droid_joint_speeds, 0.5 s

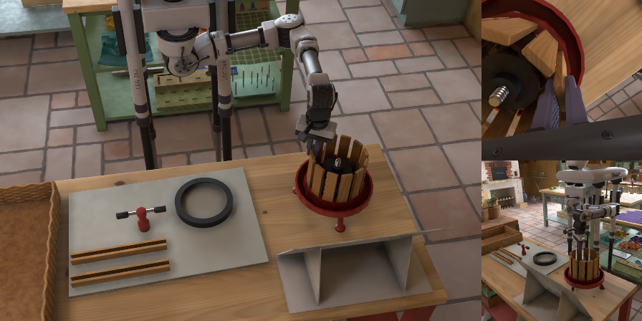R joints -97 97 83 101 81 95 24, 594 359 201, 0 0 -100, -50 -87 0, 9. Torso joints 676. Base. Camera 1698 -50 1439, -66 11 -74, 16 99 0

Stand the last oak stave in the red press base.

[0.00, 0.00, 0.00, 0.00, 0.00, 0.00, 0.01, 0.76, 0.000, 0.000, 0.000, 0.000]
